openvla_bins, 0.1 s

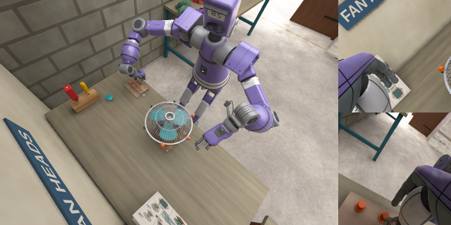R -229 -252 1268, -8 50 86, 76 -52 38, 12, tips 15 27 125, 15 66 126, 7 43 74, -10 40 66. L 162 136 726, -17 54 82, 84 -36 41, 64, tips 15 -7 124, 24 -86 125, 7 -87 125, -10 -40 66. Base. Camera 1040, 8 -50 -86

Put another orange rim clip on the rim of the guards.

127 131 133 128 128 128 33 128 128 128 128 128 128 128 128 128 128 128 128 128 128 128 128 128 128 172 128 128 128 128 128 128 128 128 128 128 128 128 128 128 128
